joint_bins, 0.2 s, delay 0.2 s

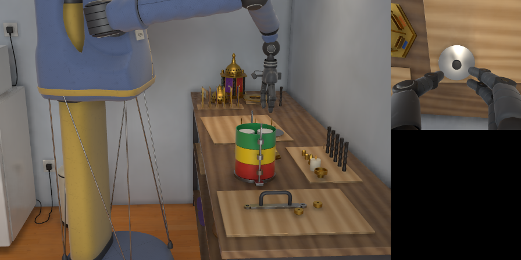R joints 101 4 -111 97 -68 8 77, 693 158 141, 0 0 -100, -25 97 0, 53, tips 0 -38 176, 15 37 178, -15 37 178. Torso joints 745. Base. Camera 754 -2024 677, -17 94 -29, 98 18 0

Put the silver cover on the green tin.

125 127 127 126 129 125 127 87 128 128 128 128 128 128 128 128 128 128 128 128 128
